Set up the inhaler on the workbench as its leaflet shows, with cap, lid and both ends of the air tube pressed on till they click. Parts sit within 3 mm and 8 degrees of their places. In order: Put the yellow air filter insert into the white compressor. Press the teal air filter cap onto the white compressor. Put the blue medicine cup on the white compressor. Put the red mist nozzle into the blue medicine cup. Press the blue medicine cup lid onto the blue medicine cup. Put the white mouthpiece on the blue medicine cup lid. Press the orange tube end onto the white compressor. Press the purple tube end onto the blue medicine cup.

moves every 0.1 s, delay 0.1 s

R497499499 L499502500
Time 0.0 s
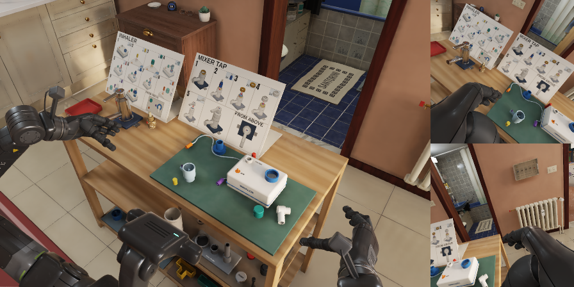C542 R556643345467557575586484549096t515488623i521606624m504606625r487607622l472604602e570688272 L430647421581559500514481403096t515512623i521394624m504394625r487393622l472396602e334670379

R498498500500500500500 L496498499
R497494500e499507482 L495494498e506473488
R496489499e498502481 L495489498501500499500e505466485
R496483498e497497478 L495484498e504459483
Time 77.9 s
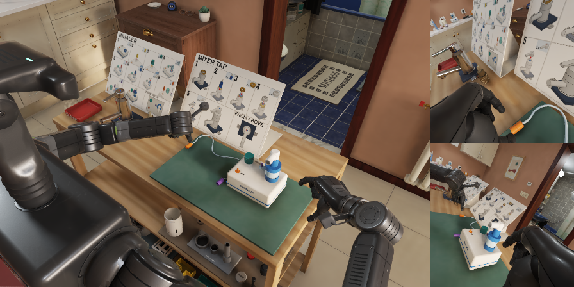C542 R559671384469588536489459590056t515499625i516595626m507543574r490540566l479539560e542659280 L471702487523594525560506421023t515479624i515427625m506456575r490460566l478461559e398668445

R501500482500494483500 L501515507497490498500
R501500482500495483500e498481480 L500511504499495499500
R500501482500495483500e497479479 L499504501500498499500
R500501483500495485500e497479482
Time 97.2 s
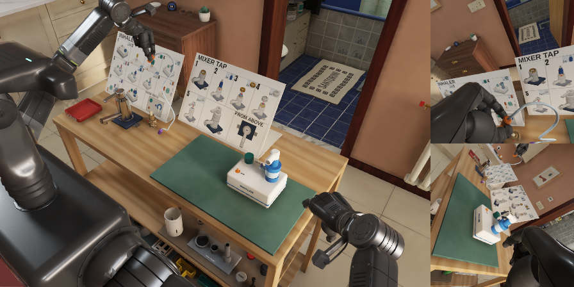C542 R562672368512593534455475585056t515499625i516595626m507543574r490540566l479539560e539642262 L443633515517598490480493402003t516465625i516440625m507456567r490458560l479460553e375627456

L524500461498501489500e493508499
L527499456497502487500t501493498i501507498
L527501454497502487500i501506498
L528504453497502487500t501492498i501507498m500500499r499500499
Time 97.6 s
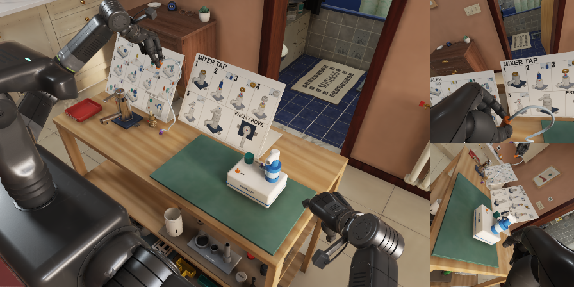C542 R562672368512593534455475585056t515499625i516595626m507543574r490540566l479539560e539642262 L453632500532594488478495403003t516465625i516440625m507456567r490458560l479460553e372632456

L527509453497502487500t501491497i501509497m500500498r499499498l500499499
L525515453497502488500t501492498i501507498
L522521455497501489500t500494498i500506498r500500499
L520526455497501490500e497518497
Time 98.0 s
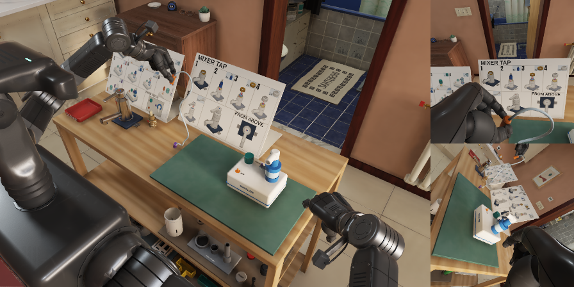C542 R562672368512593534455475585056t515499625i516595626m507543574r490540566l479539560e539642262 L465635479548586483474496403002t515465625i516440625m507456565r490458558l478459553e371640455

L518531456498502491500m500500501r500500501l500501501
L517534458498502492500r500500501
L516535459498501492500i501505499
L517537460498501492500
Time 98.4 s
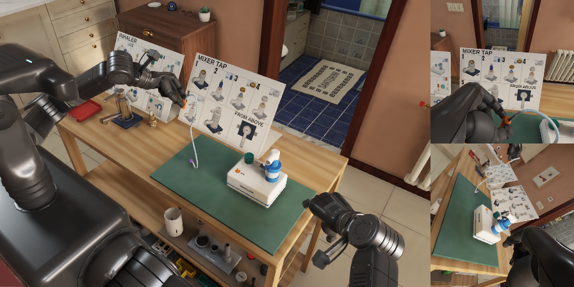C542 R562672368512593534455475585056t515499625i516595626m507543574r490540566l479539560e539642262 L474647460559578480472496404003t515465624i516440625m507456566r490458559l478460553e370649453

L520537463498501492500
L525537468498501493500
L532538474499501494500
L537537483499501494500e526526489
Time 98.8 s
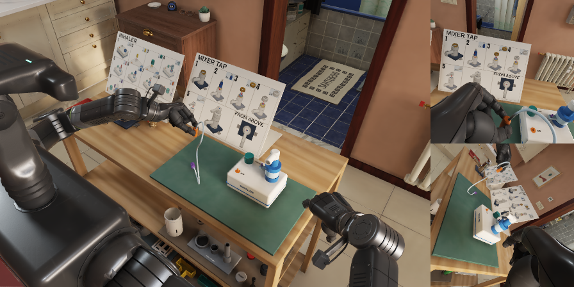C542 R562672368512593534455475585056t515499625i516595626m507543574r490540566l479539560e539642262 L484662444567571477471497404003t515465624i516439626m507456566r490458559l478460553e374662449

L540536492499501495500t502494499i501507498m500500501e528521489
L543535499499501496500t502493498i501508497e532519488
L544533503499500497500t502492498i501509497m500500499r500500499l501499499e534516487
L543533504500500497500t501490497i501510497m500499498r500499498e533514487
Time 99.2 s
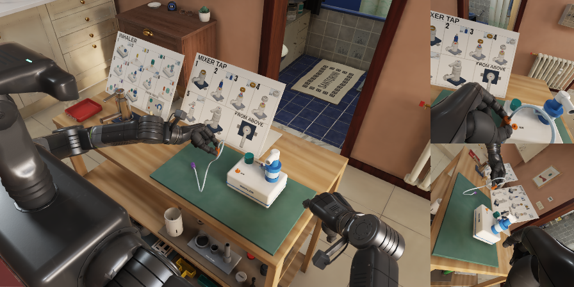C542 R562672368512593534455475585056t515499625i516595626m507543574r490540566l479539560e539642262 L501677439571565475469498405002t515465625i516440625m507456567r490458559l478460553e386673444

L531529504t501489497i501511497m500500497l500499498e524510489
L517525503500499499500t501488496i502512496m500499498r500499498e513508492
L506515502
Lt501489497i501510497
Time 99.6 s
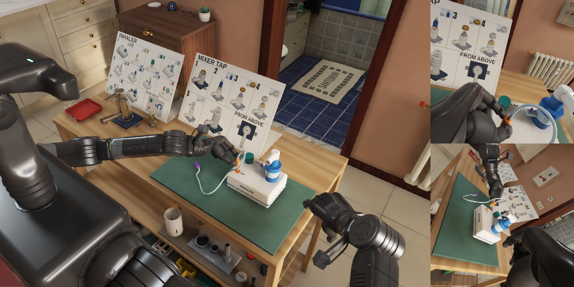C542 R562672368512593534455475585056t515499625i516595626m507543574r490540566l479539560e539642262 L516689440573564474468498405002t515465625i516440625m507455564r490457557l478458551e396678438

Lt501493498i501506498
Lt501494499i501505499m499501501r500501501l501500501
Lm499501502r500501502l501501502
Lm500501502
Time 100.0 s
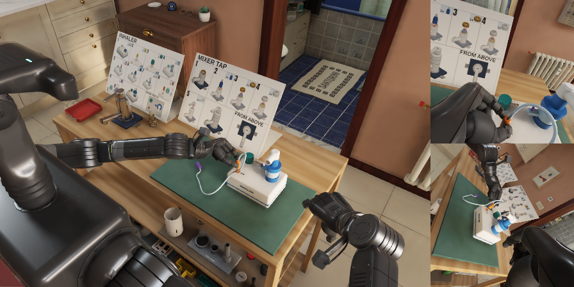C542 R562672368512593534455475585056t515499625i516595626m507543574r490540566l479539560e539642262 L516691440573563475469498405003t515465625i516440625m507455564r490457557l478458551e396679438

L499500501m500500502
L499499502
hold
hold
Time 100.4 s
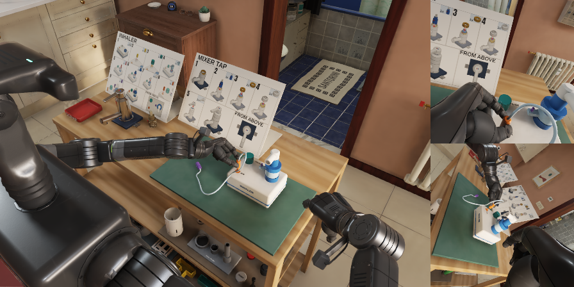C542 R562672368512593534455475585056t515499625i516595626m507543574r490540566l479539560e539642262 L516691440573563475469498405003t515465625i516439626m506456566r490458558l479459553e396679438

L499501500
hold
L499502500
L499504500
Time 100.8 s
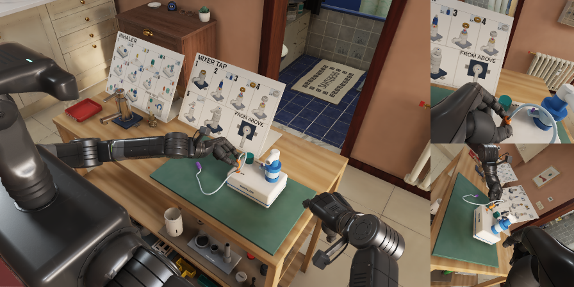C542 R562672368512593534455475585056t515499625i516595626m507543574r490540566l479539560e539642262 L516690440573563475469498405003t515465625i516439626m506456566r490458558l479459553e396679438

L499505500501500500500
L499506500
L499508500
L499510500
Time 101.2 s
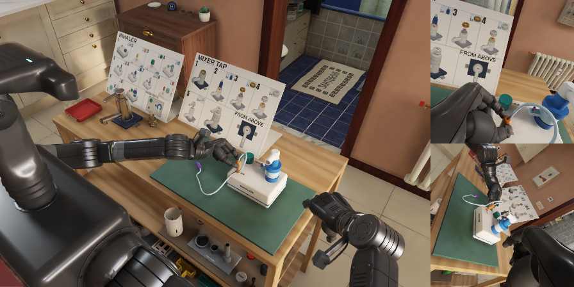C542 R562672368512593534455475585056t515499625i516595626m507543574r490540566l479539560e539642262 L516692440573564476469499405003t515465625i516439626m506456566r490458558l479459553e396679438

L499509500
L499508500
Lt500493498i501508498r500500501
Lt499492497i501509497m500500499r499500500
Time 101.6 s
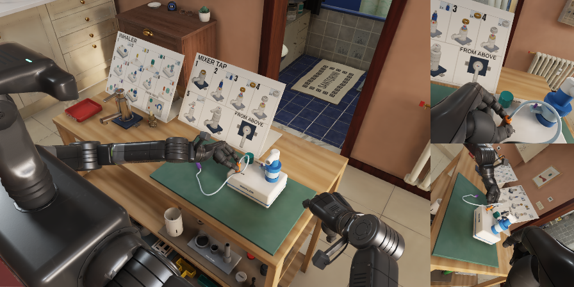C542 R562672368512593534455475585056t515499625i516595626m507543574r490540566l479539560e539642262 L516695440573563476469499405003t516465625i516439626m506456566r490458558l479459553e396681437

Lt499491497i501510497m500500498r500500499l500499499
Lt499490496i501511496r500499498
L498503500t500488496m500500498r500499498l500499498
L497503500499500498500t500482493i503518493m500500499l500500499
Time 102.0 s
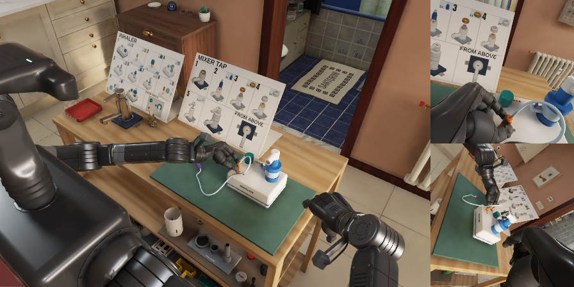C542 R562672368512593534455475585056t515499625i516595626m507543574r490540566l479539560e539642262 L516695440573563476469499405002t516465625i516440625m506456565r490458558l478459552e396681436

L496504501498500492500t501475490i504524490
L496505501498500491500i505525489
L497505500500500494500t502475490m500499499r500500499
L499506499502500498500
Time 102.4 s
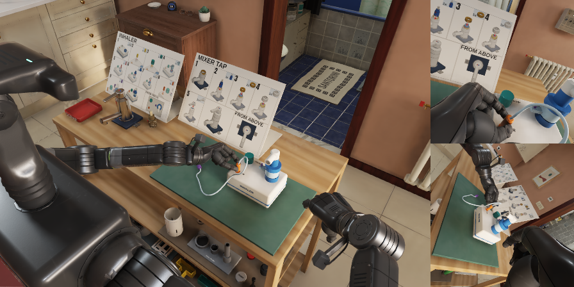C542 R562672368512593534455475585056t515499625i516595626m507543574r490540566l479539560e539642262 L516696440578557474469500405001t515464624i518441625m506456564r490457557l478458551e392684434

L499508498503500499500
L499508498503500499500
L498509498503500500500
L498510498502500500500
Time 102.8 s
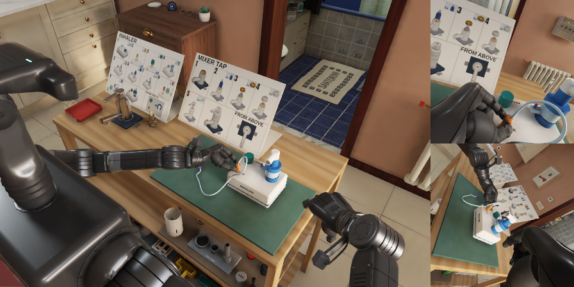C542 R562672368512593534455475585056t515499625i516595626m507543574r490540566l479539560e539642262 L516696440580555477469505405001t516464624i516441625m506455563r490457556l478459551e391686433

L499510497502500500500
L499510497
hold
L499509498t499476490
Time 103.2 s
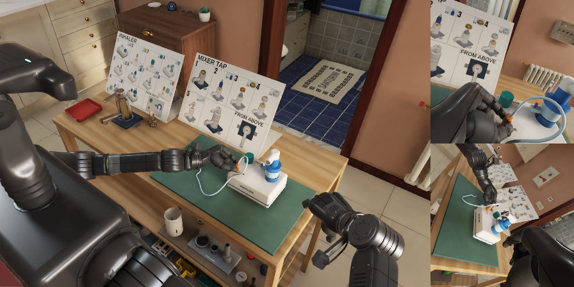C542 R562672368512593534455475585056t515499625i516595626m507543574r490540566l479539560e539642262 L515697440581555479469509405001t518463624i516440625m506455563r490457556l478459551e391687431

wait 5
L499510498t498476490
hold
hold
L500504500495500503500t497478491i505524490e503491508
L500499502491500504500t496482493i504521492
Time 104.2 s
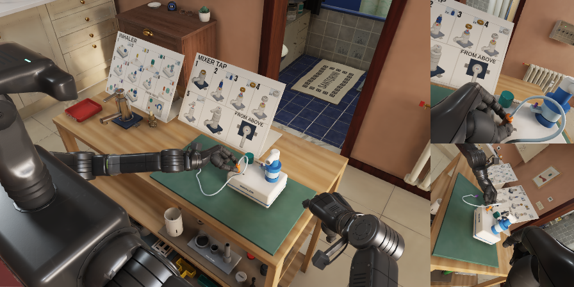C542 R562672368512593534455475585056t515499625i516595626m507543574r490540566l479539560e539642262 L515697440581554479469509405001t517463624i516440625m506455563r490457556l478459551e391687431

L500498502493501503500t497484494i504519493
Lt498488496i503515495
Lt499487496
Li501514495
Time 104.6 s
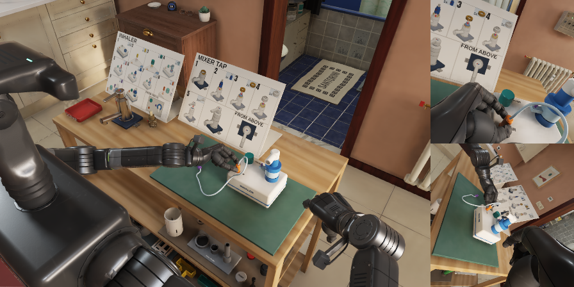C542 R562672368512593534455475585056t515499625i516595626m507543574r490540566l479539560e539642262 L516696440579556474468500405002t514465624i518441626m506455563r490457556l478459551e392684434

L499500500i501514495
L499502500499500499500t500489496i501511496
L498504500t500488496i501512496
L498506499500500499500
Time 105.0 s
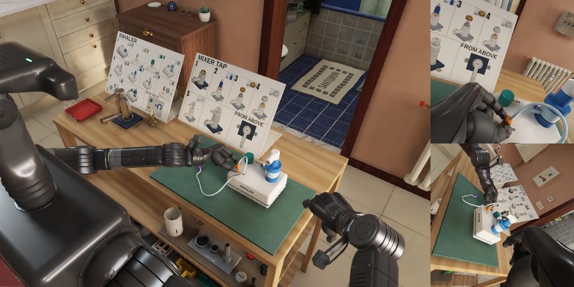C542 R562672368512593534455475585056t515499625i516595626m507543574r490540566l479539560e539642262 L516696440579555473468499405002t514465625i516441625m506455563r490457556l478459551e392684434

L498507499502500499500t500487496i502514495
L498508498503500499500t500485495i503516494
L498509498503500499500t500482494i503519493
L498510498502500500500t500480492i504521491
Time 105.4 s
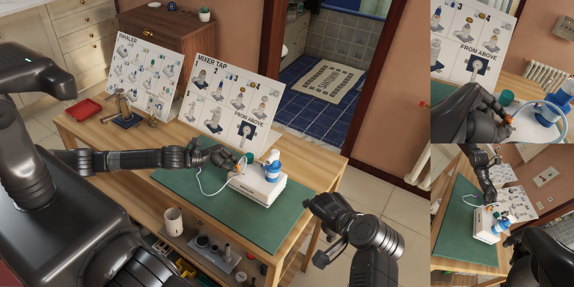C542 R562672368512593534455475585056t515499625i516595626m507543574r490540566l479539560e539642262 L515697440581554475468503405002t515464624i516440626m506455563r490457556l478459551e391685433

L499510498502500501500t500478491i504524489
L499509498t500476490i503526488
Lt499477490
hold
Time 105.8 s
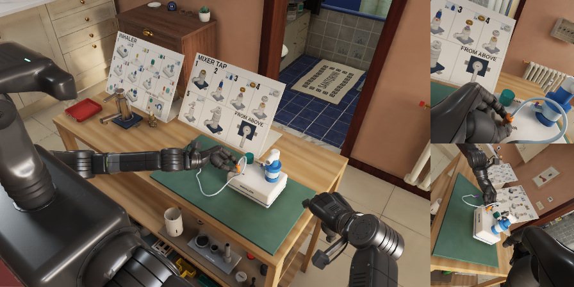C542 R562672368512593534455475585056t515499625i516595626m507543574r490540566l479539560e539642262 L515698440581554476469506405000t516463624i516440625m506455563r490457556l478459551e390686432

hold
hold
L499504500496500502500
L500501501493500503500
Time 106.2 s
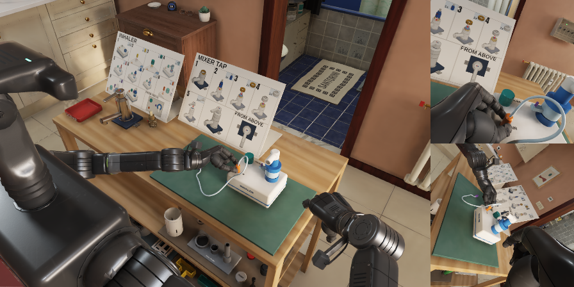C542 R562672368512593534455475585056t515499625i516595626m507543574r490540566l479539560e539642262 L515698440581554476469506405000t516463624i516440625m506455563r490457556l478459551e390686432

L500499501494500502500
L499497501496500501500
L499497501498500501500t501484494i503519492
Lt502487496i503517494
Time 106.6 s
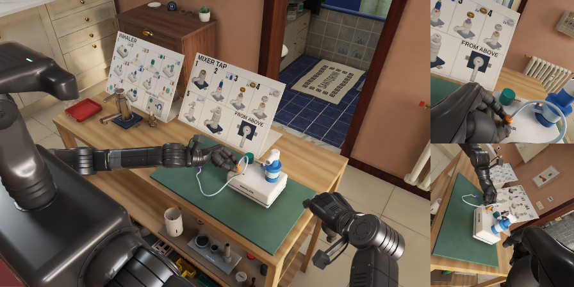C542 R562672368512593534455475585056t515499625i516595626m507543574r490540566l479539560e539642262 L516697440579554472469497405001t513463624i516440625m506455563r490457556l478459551e391685434

Lt503484495i504519493
Lt504480493i504521492
R498500501t500502500i499499500 Lt503484494i502516493
R495499510499498499500t500508500i499493500 L499500500t501494498i500505498
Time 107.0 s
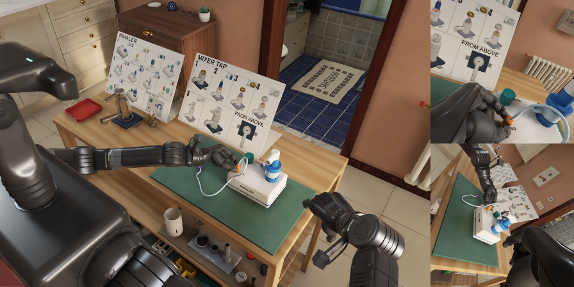C542 R562672368512593534455475585056t515499625i516595626m507543574r490540566l479539560e539642262 L516697440579555472469496405001t513464624i518441625m506455563r490457556l478459551e392684434

R492497522498495498500t500511500i500490500 L499501500t500501500i499499500
R488495536497493496500t500511500i500491500 Li499499500
R485494546497492495500t500499500i500498500 Lt500502500i499498500
R484492550497491495500t500503500i500497500r500500499l500500499 Lt500502500i499498500
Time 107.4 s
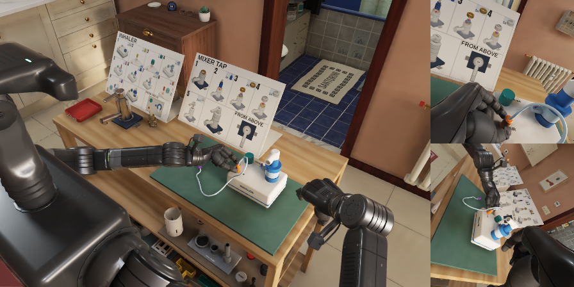C542 R559670379513594532447479582039t515510625i515585626m507543574r490540566l479539560e542651273 L516697440579554472469497405004t512466624i516438626m506455563r490457556l478459551e392684434

R484492550497490495500t500501500i500500499r500499500l500499500 Lt501507500i500495500m500500502r500501501l500501501
R483492549497490494500i500498500r500499500 Lt502511500i500490500m500499504r500502504l500501504
R483492549497491494500t500503500i500497500r500500501 Lt502511500i500490500m500501505l500501503
R483491549497491495500t500504500i500494500r500501499l500501500 Li500494500m500502507r500501507l501501506
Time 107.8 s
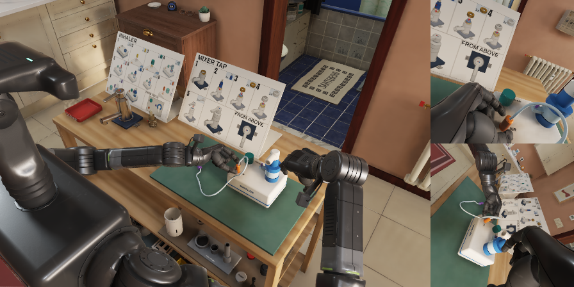C542 R553667401516594529435488575038t515510625i515583626m507543574r490540566l479538560e547658300 L516697441579554472469497405017t514475625i515431626m506454566r490459559l478460554e392684434

R483492548497491495500t500500499i500499500r500501500 L497499501t501503500m500502507l501501504
R483492549497490495500t500502500i500497500 L486492504r500500504l501501504
R484494546498491495500t500501500i500501500 L474485508501500501500r500500502e478486515
R487500537498493495500t500501500 L471485510505503505500m500500501
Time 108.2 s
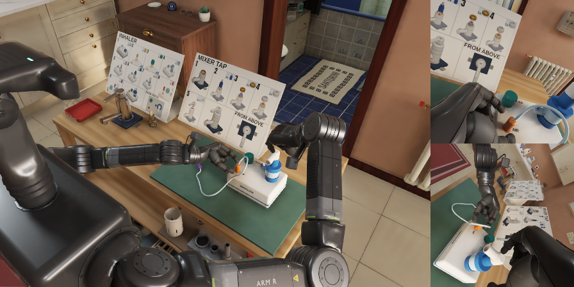C542 R546663422518595527424496565033t515513624i515579626m507543574r490541566l478539560e546654326 L512695442579555472469497405023t515479624i515427626m506457573r490460565l479461559e390684435

R491506525499496497500 L475489509509506509500
R496506512500498498500 L482495507511507512500
L489500505512507513500
L492502503513507513500
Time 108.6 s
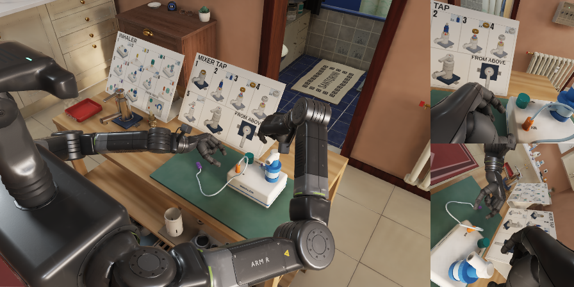C542 R543665431521594526420501560033t515514624i515580626m507543574r490541566l478539560e543651338 L502691446569568475462504408023t515480624i515427626m506457574r490460566l479461559e382675442

L493503503513507513500
L494504503512507513500
L494504503512507513500
L495504502513507512500
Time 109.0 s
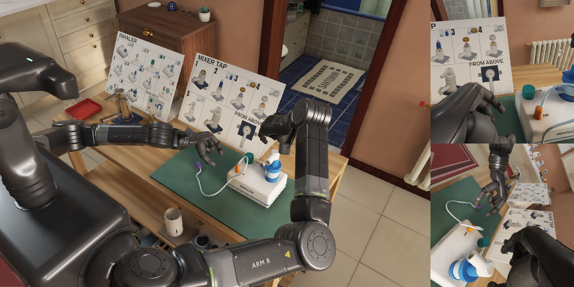C542 R544665431521594526420500561033t515514624i515580626m507543574r490541566l478539560e543651338 L499693448552584483451513414023t515480624i515427626m506457574r490460566l479461559e383668447

L495505502513506512500e509483508
L495506502512506513500e510483508
L495505502512507513500
L495505501512507513500
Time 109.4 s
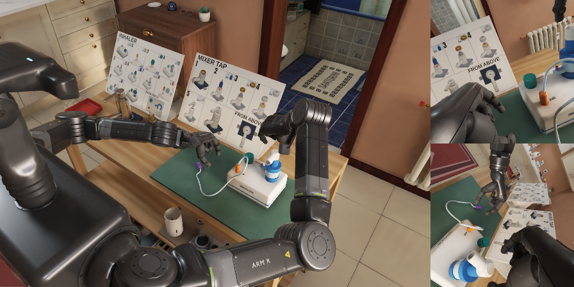C542 R544665431521594526420500561033t515514624i515580626m507543574r490541566l478539560e543651338 L496696450534594495440518422023t515480624i515427626m506457574r490460566l479461559e387662449

L495505501512507513500
L495506502513507513500
L495506502513506512500
L495506501512506512500
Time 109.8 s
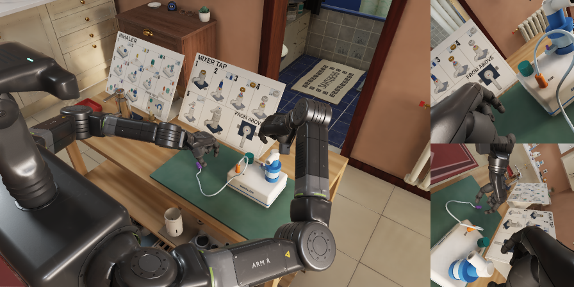C542 R544665431521594526420500561033t515514624i515580626m507543574r490541566l478539560e543651338 L494698451518598509430519431023t515480624i515427626m506457574r490460566l479461559e391658451

L495506501512507513500
L494507502512507513500
L494507502513507513500e511488502
L494507501513507513500
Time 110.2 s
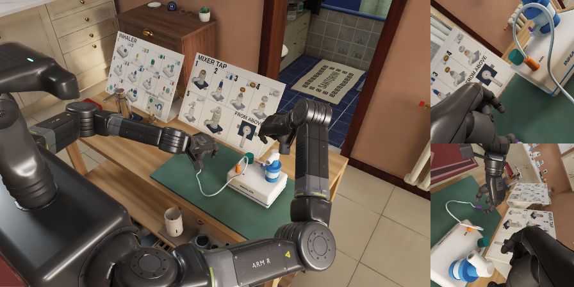C542 R544665431521594526420500561033t515514624i515580626m507543574r490541566l478539560e543651338 L491700453499596528419516444023t515480624i515427626m506457574r490460566l479461559e395656451

L495506501512507512500
L495507501512506512500
L494507502512506513500
L494508502512507513500
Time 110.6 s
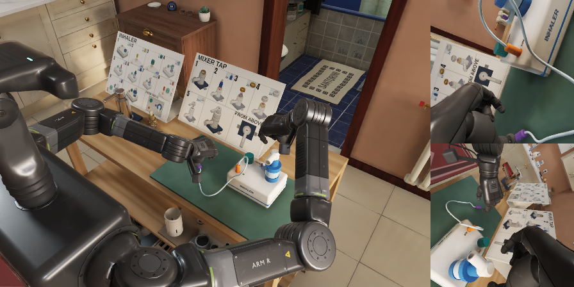C542 R544665431521594526420500561033t515514624i515580626m507543574r490541566l478539560e543651338 L488703454486588546412510454023t515480624i515427626m506457574r490460566l479461559e400653451

L494509502512507512500
L493512503510505510500
L494514504507504507500e507497499
L496510503504502504500e503497500
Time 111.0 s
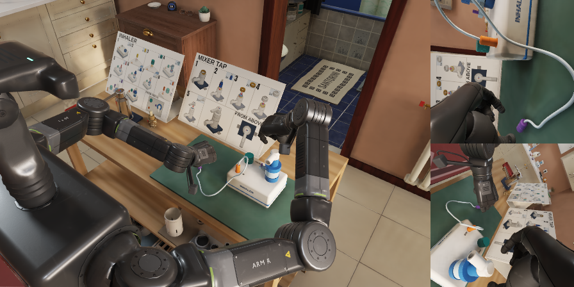C542 R544665431521594526420500561033t515514624i515580626m507543574r490541566l478539560e543651338 L486707456477576561407501463023t515480624i515427626m506457574r490460566l479461559e404652450

R499500500
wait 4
L499501499
hold
hold
hold
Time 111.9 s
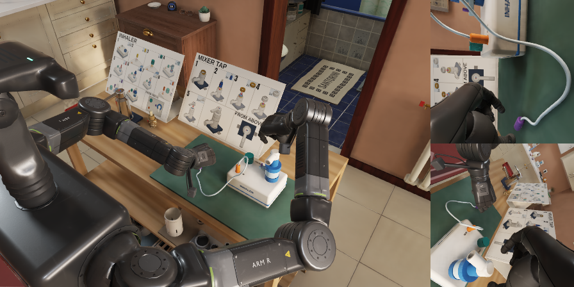C542 R544665431521594526420500561033t515514624i515580626m507543574r490541566l478539560e543651338 L485708457476574563407500464023t515480624i515427626m506457574r490460566l479461559e405652450

R499509500501500500500t500505500i500495500 L498509502t500494500i499505500
R500517502502500500500 L497516504500501500500
R500519502502500500500i500495500 L496518506t500495500i500506500
R500515502502500500500t500504500i500494500 L496515506t500495500i500506500
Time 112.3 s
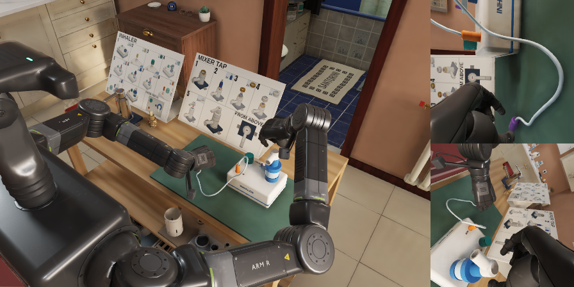C542 R544668432520594528420500561028t515517624i515577626m507543574r490541566l478539560e543653337 L485711458476574563406500465017t515475625i515430626m507457574r490460566l479461559e404653450

R500512501502499500500t500504500i500494500 L497512504t500496500i500506500
R499508500t500504500i500494500 L497508502t500495500i500506500
R499505500501500500500t500504500i500494500 L498505500t500496500i501507500
R499503500t500504500i500494500 L499503500t500495500i501507500
